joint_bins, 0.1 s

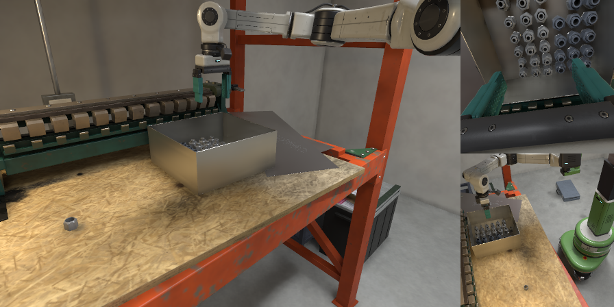R joints 30 89 -84 73 -94 94 -138, 901 87 225, 3 0 -100, -1 100 0, 94. Torso joints 525. Camera 170 610 393, 72 -59 -38, -63 -78 0

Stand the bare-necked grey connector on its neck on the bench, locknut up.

133 125 125 133 117 115 131 146 128
